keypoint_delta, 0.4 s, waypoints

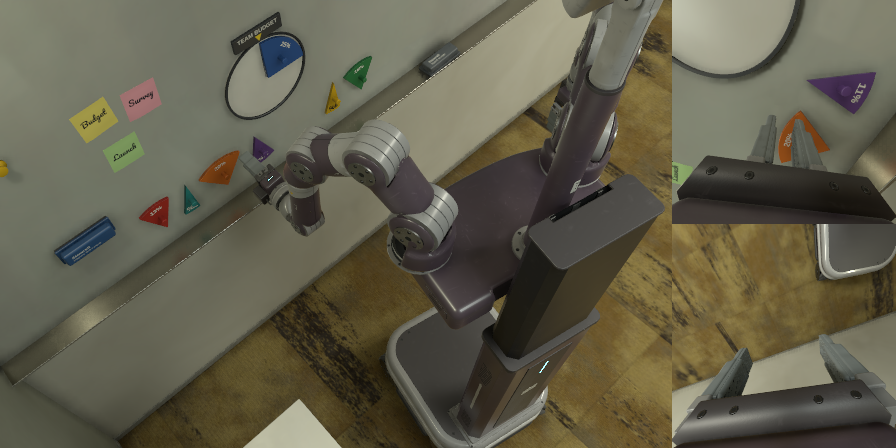R 548 1384 1145, 0 100 0, -87 0 -49, 94. L -286 1248 936, -66 -1 75, 11 99 11, 24. Base. Camera 2237, -5 86 52, 100 6 0

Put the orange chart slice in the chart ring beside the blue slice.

R500500500 L457556469516491513484509486 B500500500
